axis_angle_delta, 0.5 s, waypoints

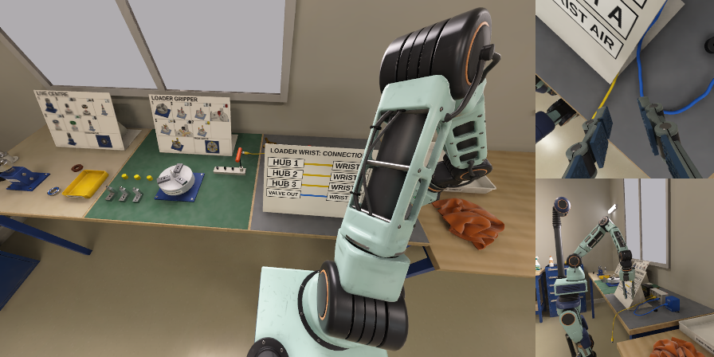R 360 -273 965, 11 16 -98, 85 -53 1, 36. Base. Camera -5 141 1559, 62 5 -79, 8 -100 0

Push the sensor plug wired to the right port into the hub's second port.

position: -8.3 0.9 -4.1; rotation: 0.02 0.00 -1.00 34.2
base: 0.0 0.0 0.0
